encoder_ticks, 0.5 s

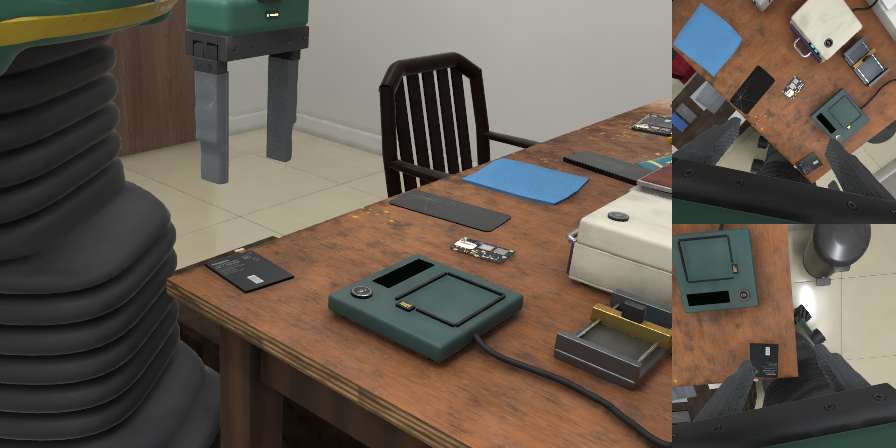R joints 16 28 40 140 -45 25 88, 323 -102 913, -1 0 -100, -44 -90 1, 79. L joints -6 25 6 91 -3 64 13, 512 109 1083, 0 0 -100, 0 -100 0, 110. Torso joints 683. Camera 491 -746 1121, -12 92 -38, 99 15 5
2234,2365,2501,3637,1539,2337,3047,79,1978,2337,2120,3079,2013,2778,2198,110,683

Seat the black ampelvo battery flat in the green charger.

1800,2517,2188,3575,1383,2157,3520,79,1978,2336,2120,3079,2013,2779,2198,110,683
